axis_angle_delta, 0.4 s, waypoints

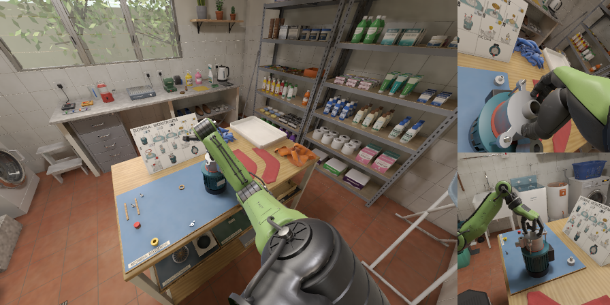R 571 -441 255, -7 -6 -100, 63 -77 0, 50, tips 15 17 124, 23 85 125, 7 77 126, -10 40 65. Base. Head -47 38. Camera 109 -62 733, 54 -57 -62, -73 -69 0

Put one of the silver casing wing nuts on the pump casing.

position: 0.0 -0.1 3.3; rotation: -0.06 0.84 0.54 0.6; gripper: 4.6; thumb: 0.0 0.0 0.0; index: 0.0 -0.8 0.0; middle: 0.0 0.0 0.0; ring: 0.0 0.0 0.1
base: 0.0 0.0 0.0
head: 0.2 0.0
